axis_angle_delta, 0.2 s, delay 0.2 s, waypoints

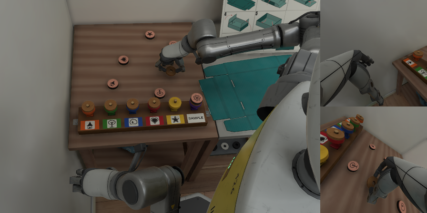R 440 -459 817, -8 -5 -100, 93 36 -9, 21, tips 15 24 122, 18 74 123, 7 48 68, -11 46 60. L 410 46 926, 19 -29 -94, -86 -51 -2, 104, tips 9 10 133, 25 -112 135, 6 -113 135, -11 -113 131. Base. Camera 202 209 1718, 19 -48 -86, -88 -47 7

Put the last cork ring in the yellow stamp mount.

right position: -3.4 5.5 3.4; rotation: 0.01 0.10 1.00 17.0; gripper: 0.7; thumb: 0.0 0.9 -0.2; index: 0.1 -0.7 -0.2; middle: 0.0 0.0 -0.1; ring: 0.0 0.0 0.0
left position: 0.0 0.0 0.0; rotation: 0.64 0.04 -0.77 0.4
base: 0.0 0.0 0.0
